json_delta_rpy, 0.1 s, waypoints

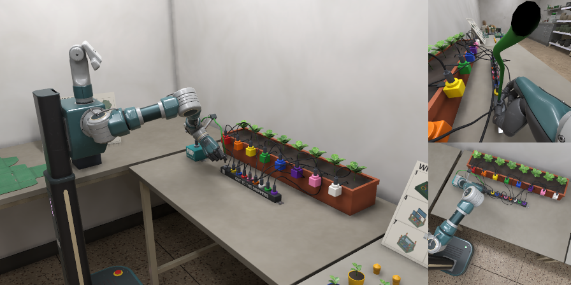R 602 -217 68, 54 -30 -78, -42 -91 6, 3, tips 18 34 107, 18 59 109, 6 45 62, -10 43 56, -22 42 51. Base. Camera -429 -1710 836, 51 79 -35, 83 -56 -4

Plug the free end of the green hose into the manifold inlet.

{"arm": {"position": {"x": -1.6, "y": -6.1, "z": -5.6}, "rotation": {"roll": 2.0, "pitch": -0.3, "yaw": 0.0}, "grip": 0.00, "thumb": {"thumb_x": 2.0, "thumb_y": 25.5, "thumb_z": -19.8}, "index": {"index_x": 7.0, "index_y": -26.9, "index_z": -21.9}, "middle": {"middle_x": 0.0, "middle_y": -0.4, "middle_z": 0.2}, "ring": {"ring_x": -0.1, "ring_y": 0.2, "ring_z": -0.4}, "little": {"little_x": 0.3, "little_y": 0.0, "little_z": 0.1}}, "base": {"forward": 0.0, "left": 0.1, "turn_left": 0.1}}
